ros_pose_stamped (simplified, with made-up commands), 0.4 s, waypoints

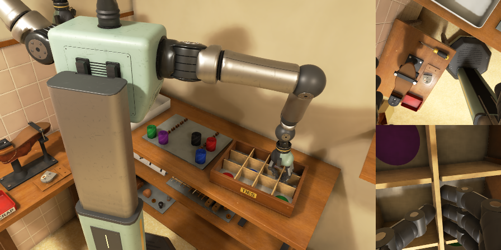R 245 -633 65, -5 -13 -99, -31 -94 14, 5, tips 0 -12 145, 23 10 146, 0 11 147, -23 10 147. L 373 371 507, 0 0 -100, 0 -100 0, 126, tips 0 76 145, 23 -74 147, 0 -74 147, -23 -74 147. Base. Camera -703 -396 951, 80 16 -58, 22 -97 4
right_pose: {position: {x: 0.2447, y: -0.6326, z: 0.0648}, orientation: {x: 0.985, y: -0.158, z: -0.013, w: 0.070}}
right_gripper: {position: 0.0053}
right_thumb: {thumb_x: 0.0000, thumb_y: -0.0124, thumb_z: 0.1448}
right_index: {index_x: 0.0230, index_y: 0.0105, index_z: 0.1465}
right_middle: {middle_x: 0.0000, middle_y: 0.0107, middle_z: 0.1466}
right_ring: {ring_x: -0.0230, ring_y: 0.0102, ring_z: 0.1468}
left_pose: {position: {x: 0.3726, y: 0.3715, z: 0.5072}, orientation: {x: 1.000, y: 0.000, z: -0.001, w: 0.000}}
left_gripper: {position: 0.1261}
left_thumb: {thumb_x: 0.0000, thumb_y: 0.0757, thumb_z: 0.1449}
left_index: {index_x: 0.0230, index_y: -0.0741, index_z: 0.1465}
left_middle: {middle_x: 0.0000, middle_y: -0.0741, middle_z: 0.1465}
left_ring: {ring_x: -0.0230, ring_y: -0.0741, ring_z: 0.1465}
base: {forward: 0.0000, left: 0.0000, turn_left: 0.000}

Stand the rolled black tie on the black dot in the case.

right_pose: {position: {x: 0.2447, y: -0.6326, z: 0.0678}, orientation: {x: 0.985, y: -0.157, z: -0.013, w: 0.070}}
right_gripper: {position: 0.0132}
right_thumb: {thumb_x: 0.0000, thumb_y: -0.0160, thumb_z: 0.1447}
right_index: {index_x: 0.0230, index_y: 0.0148, index_z: 0.1465}
right_middle: {middle_x: 0.0000, middle_y: 0.0147, middle_z: 0.1467}
right_ring: {ring_x: -0.0230, ring_y: 0.0152, ring_z: 0.1469}
left_pose: {position: {x: 0.3724, y: 0.3716, z: 0.5072}, orientation: {x: 1.000, y: 0.000, z: -0.001, w: 0.000}}
